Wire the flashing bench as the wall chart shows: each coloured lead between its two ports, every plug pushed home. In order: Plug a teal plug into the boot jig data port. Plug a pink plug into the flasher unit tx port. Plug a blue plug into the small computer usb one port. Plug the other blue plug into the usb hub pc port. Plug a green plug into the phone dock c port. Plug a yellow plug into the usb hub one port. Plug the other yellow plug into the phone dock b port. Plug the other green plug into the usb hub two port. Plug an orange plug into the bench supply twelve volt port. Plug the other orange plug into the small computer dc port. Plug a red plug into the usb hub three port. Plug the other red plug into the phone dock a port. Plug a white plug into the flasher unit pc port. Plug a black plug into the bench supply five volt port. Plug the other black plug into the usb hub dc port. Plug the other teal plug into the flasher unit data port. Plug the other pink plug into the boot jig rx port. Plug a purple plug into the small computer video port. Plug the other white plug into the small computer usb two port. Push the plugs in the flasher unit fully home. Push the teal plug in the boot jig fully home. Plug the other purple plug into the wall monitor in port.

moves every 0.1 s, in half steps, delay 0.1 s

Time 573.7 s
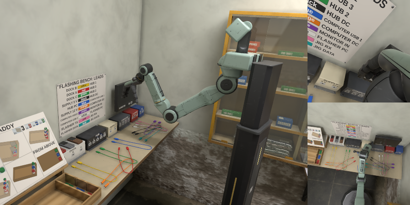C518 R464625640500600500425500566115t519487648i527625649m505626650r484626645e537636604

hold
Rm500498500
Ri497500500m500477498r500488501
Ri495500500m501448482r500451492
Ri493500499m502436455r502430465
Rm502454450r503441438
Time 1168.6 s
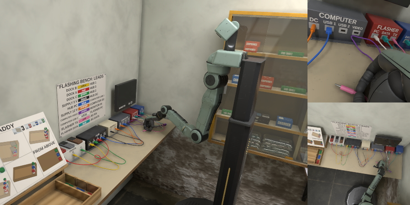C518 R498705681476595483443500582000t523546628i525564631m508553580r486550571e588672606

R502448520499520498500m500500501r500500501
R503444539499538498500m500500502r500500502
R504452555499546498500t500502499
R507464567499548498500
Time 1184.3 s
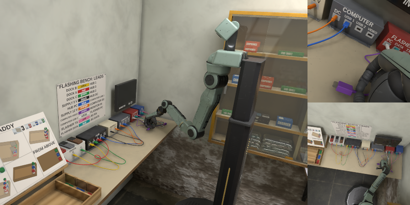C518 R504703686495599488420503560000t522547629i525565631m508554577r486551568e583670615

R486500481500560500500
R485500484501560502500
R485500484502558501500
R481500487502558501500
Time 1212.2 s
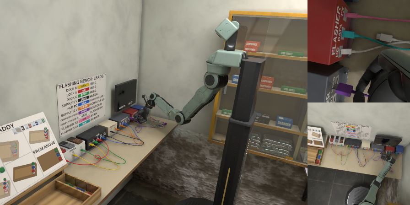C518 R469690697421542456525588540000t522547629i525564631m508552586r486549577e562655640

R493500504
R495500504
R496498501500500500500
hold
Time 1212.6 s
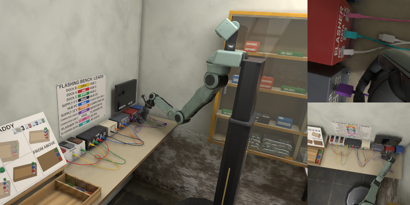C518 R468691698421542456525588540000t522547629i525564631m508552586r486549577e561654641

hold
R495500504
hold
R493498504
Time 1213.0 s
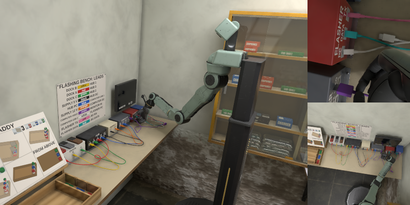C518 R468691698421542456525588540000t522547629i525564631m508552586r486549577e561654641

R491500505
hold
hold
hold
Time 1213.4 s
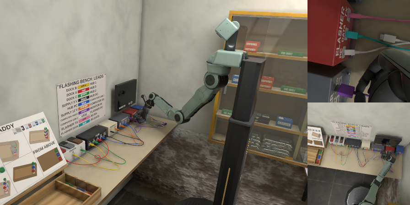C518 R468691698421542456525588540000t520546628i525564631m508552586r486549577e561654641

Rt502504499i501495498
Rt502506498i501494497m500500497r500500497
R498500501m500500496
R501500498r500500497
R505500496m500500496r500500497
R511500495502500499500m500500496r500501497
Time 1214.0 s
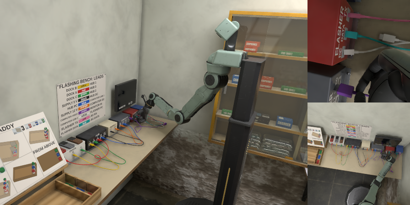C518 R468691698421542456525588540000t520547629i525564632m508552583r486549574e561654641

R511500495516500491500t502504498i501495497r500501497
R508500493532500482500t502503499i501496498m500501499r500501498
R505500494540500480500m500501501r500501500
R499502496540500480500r500500501
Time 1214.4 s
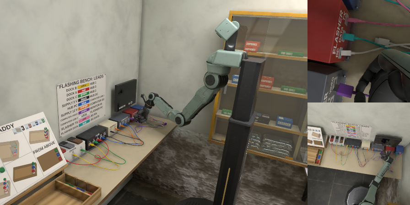C518 R471691697424555464532578554000t521547629i525564632m509553579r486550570e562656637

R498504499539500478500t502504498i501495497
R498506499541500477500r500500499
R499508498542500479500t502505498i501494497m500500499
R499508496540500480500m500500497r500501498
